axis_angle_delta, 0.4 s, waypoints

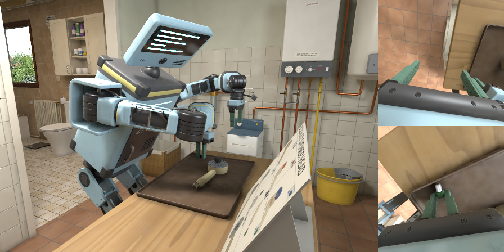R 306 134 821, -1 1 -100, 98 -20 -1, 20. L 422 323 958, 1 0 -100, -9 -100 0, 100. Base. Camera 713 -855 1197, -42 88 -21, 90 43 0

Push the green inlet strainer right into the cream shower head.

right position: 0.0 -0.1 1.2; rotation: -0.29 -0.37 -0.88 0.1; gripper: 0.0
left position: 0.0 0.0 0.0
base: 0.0 0.0 0.0
